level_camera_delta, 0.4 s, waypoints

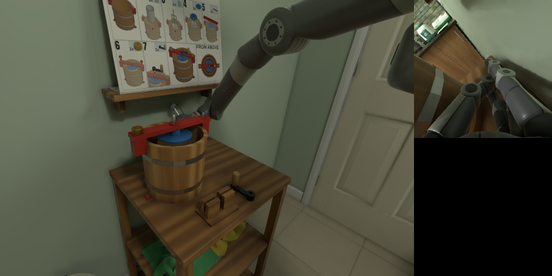R -174 355 676, -78 40 -48, -20 56 81, 0, tips 0 28 168, 30 11 189, 0 41 190, -30 11 189. Base. Camera 438, 2 42 91, 100 -5 0

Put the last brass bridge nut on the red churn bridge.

R478503482502497499500t500510491i500500500m500483499r500499500 B500500500
